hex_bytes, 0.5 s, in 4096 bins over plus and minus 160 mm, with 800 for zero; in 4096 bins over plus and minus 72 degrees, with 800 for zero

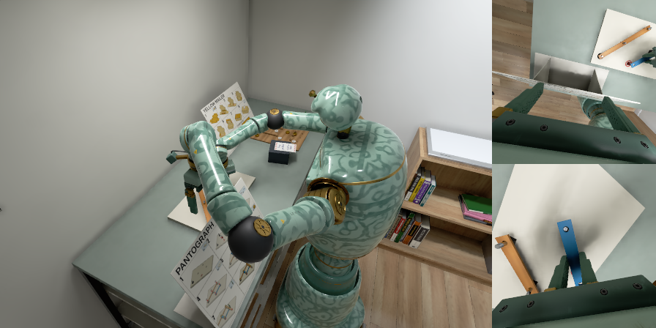R -91 868 924, 10 99 4, 94 -11 32, 21. L -119 592 579, 0 100 0, 42 0 91, 110. Base. Camera 937, 0 63 78, 100 -1 0

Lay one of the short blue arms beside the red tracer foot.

8037D9897800800800FF2800800800800800800000800800800
